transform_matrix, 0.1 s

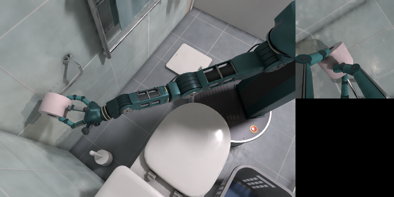R 915 53 265, 92 -36 12, -37 -77 52, 69, tips 0 -51 152, -21 -12 134, -46 26 153. Camera 632 354 988, -6 -37 -93, -99 16 1
matrix: 0.097 -0.370 0.924 0.915 0.521 -0.772 -0.364 0.053 0.848 0.517 0.118 0.265; gripper: 0.069; thumb: 0.000 -0.051 0.152; index: -0.021 -0.012 0.134; middle: -0.046 0.026 0.153

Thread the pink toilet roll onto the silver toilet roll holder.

matrix: 0.132 -0.423 0.896 0.911 0.514 -0.744 -0.427 0.042 0.848 0.517 0.119 0.267; gripper: 0.054; thumb: -0.001 -0.028 0.148; middle: -0.008 0.017 0.144
